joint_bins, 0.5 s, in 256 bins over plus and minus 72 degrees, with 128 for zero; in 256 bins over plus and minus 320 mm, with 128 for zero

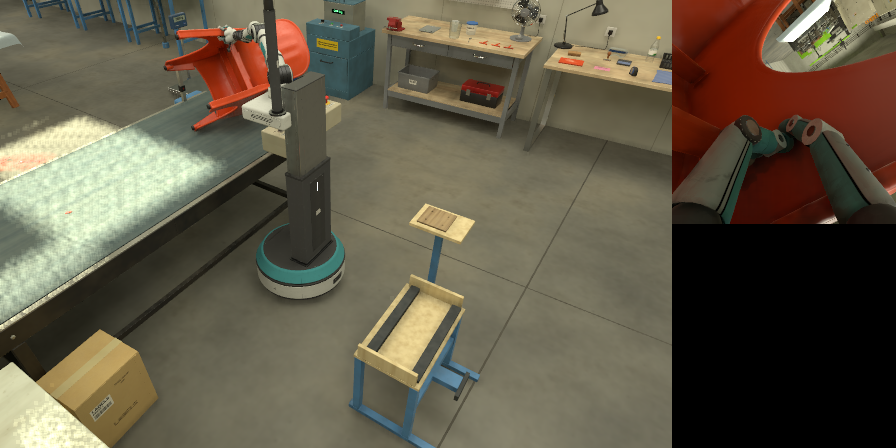R joints 34 61 52 -71 -34 64, 903 -418 909, 99 -3 -15, 15 -5 99, 21, tips 0 1 136, 7 -4 146, -2 28 136, -14 22 141, -14 -10 136. Torso joints 943. Base. Camera -1491 1855 1840, 43 -66 -62, -84 -54 0

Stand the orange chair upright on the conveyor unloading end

120 123 134 138 131 120 11 128 128 128 128 128 128 128 128 128 128 128 128 128 128 128 128 128 128 128
